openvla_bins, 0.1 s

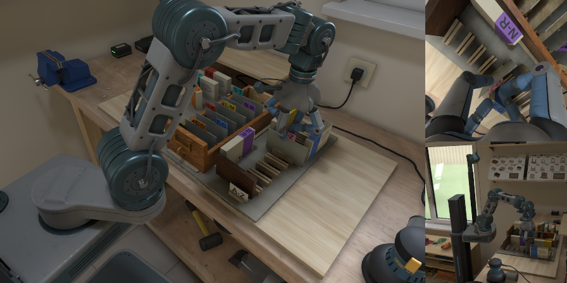R 204 -26 774, -1 76 65, 69 -47 56, 21, tips 0 -20 157, 21 0 124, 0 20 157, -21 0 124. Base. Camera 604, 2 -76 -65

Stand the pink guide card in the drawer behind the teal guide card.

128 128 128 128 128 128 18 128 137 128 128 128 128 128 123 128 128 128 128 128 128 128
